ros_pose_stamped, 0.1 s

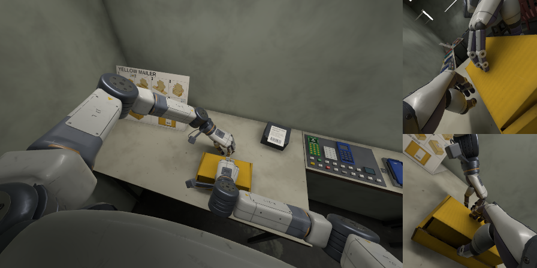R 395 26 956, 19 1 -98, 98 4 19, 82, tips 15 0 125, 21 96 125, 4 98 126, -13 97 122, -27 95 107. L 520 34 924, -3 -26 -97, 13 96 -26, 10, tips 15 -35 124, 22 -61 126, 4 -59 125, -12 -60 122, -28 -62 110. Head 18 52. Camera 121 23 1565, 58 19 -79, 31 -95 0
right_pose: {position: {x: 0.3947, y: 0.0257, z: 0.9562}, orientation: {x: 0.689, y: 0.719, z: 0.070, w: 0.067}}
right_gripper: {position: 0.0821}
right_thumb: {thumb_x: 0.0152, thumb_y: -0.0001, thumb_z: 0.1250}
right_index: {index_x: 0.0206, index_y: 0.0962, index_z: 0.1255}
right_middle: {middle_x: 0.0039, middle_y: 0.0977, middle_z: 0.1259}
right_ring: {ring_x: -0.0126, ring_y: 0.0966, ring_z: 0.1217}
right_little: {little_x: -0.0268, little_y: 0.0949, little_z: 0.1070}
left_pose: {position: {x: 0.5200, y: 0.0340, z: 0.9241}, orientation: {x: -0.065, y: -0.989, z: 0.130, w: 0.008}}
left_gripper: {position: 0.0104}
left_thumb: {thumb_x: 0.0151, thumb_y: -0.0346, thumb_z: 0.1242}
left_index: {index_x: 0.0219, index_y: -0.0606, index_z: 0.1260}
left_middle: {middle_x: 0.0041, middle_y: -0.0593, middle_z: 0.1249}
left_ring: {ring_x: -0.0124, ring_y: -0.0599, ring_z: 0.1217}
left_little: {little_x: -0.0276, little_y: -0.0623, little_z: 0.1095}
head: {pan: 0.315, tilt: 0.909}

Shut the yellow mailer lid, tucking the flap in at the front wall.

right_pose: {position: {x: 0.3843, y: 0.0262, z: 0.9435}, orientation: {x: 0.685, y: 0.715, z: 0.100, w: 0.094}}
right_gripper: {position: 0.0693}
right_thumb: {thumb_x: 0.0152, thumb_y: 0.0049, thumb_z: 0.1260}
right_index: {index_x: 0.0206, index_y: 0.0942, index_z: 0.1265}
right_middle: {middle_x: 0.0040, middle_y: 0.0956, middle_z: 0.1258}
right_ring: {ring_x: -0.0126, ring_y: 0.0935, ring_z: 0.1217}
right_little: {little_x: -0.0277, little_y: 0.0945, little_z: 0.1071}
left_pose: {position: {x: 0.5206, y: 0.0342, z: 0.9243}, orientation: {x: -0.065, y: -0.989, z: 0.130, w: 0.007}}
left_gripper: {position: 0.0105}
left_thumb: {thumb_x: 0.0151, thumb_y: -0.0345, thumb_z: 0.1242}
left_index: {index_x: 0.0209, index_y: -0.0595, index_z: 0.1250}
left_middle: {middle_x: 0.0041, middle_y: -0.0595, middle_z: 0.1249}
left_ring: {ring_x: -0.0124, ring_y: -0.0598, ring_z: 0.1217}
left_little: {little_x: -0.0276, little_y: -0.0619, little_z: 0.1095}
